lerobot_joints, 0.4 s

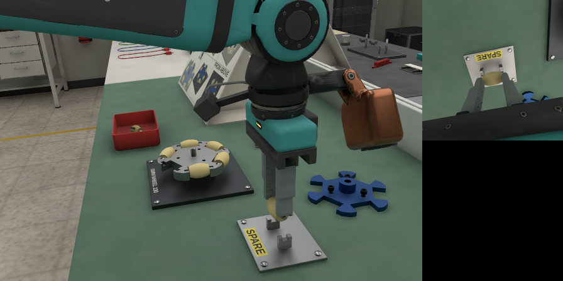R joints 15 9 93 0 77 2, 725 -180 918, 0 0 -100, 30 95 0, 32. Camera 441 -515 1194, 45 80 -40, 85 -52 -6
{"j1.pos": 15.2, "j2.pos": 9.1, "j3.pos": 93.4, "j4.pos": 0.2, "j5.pos": 77.0, "j6.pos": 2.4, "grip.pos": 29}

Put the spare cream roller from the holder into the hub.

{"j1.pos": 8.4, "j2.pos": 4.9, "j3.pos": 91.5, "j4.pos": 0.1, "j5.pos": 83.3, "j6.pos": -3.0, "grip.pos": 23}
